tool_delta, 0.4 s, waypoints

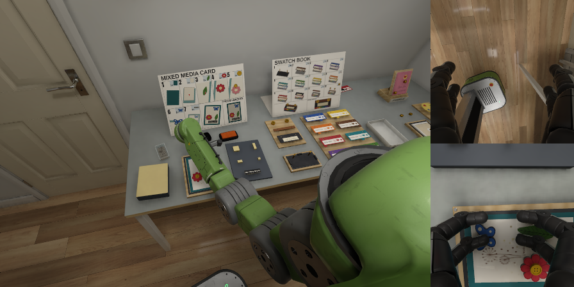R -15 761 500, 32 94 8, 20 1 -98, 35, tips 18 -25 131, 18 26 131, -18 26 130, -18 -27 131. L -604 601 -12, -7 100 6, -9 -6 99, 126, tips 18 74 147, 18 -74 147, -18 -74 147, -18 74 147. Base. Head -27 51. Camera 1586, 0 78 63, 100 0 0

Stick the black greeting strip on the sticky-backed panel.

R567524485499500501493t500503500i500494499m500494499r500506499 L500500500 B500500500
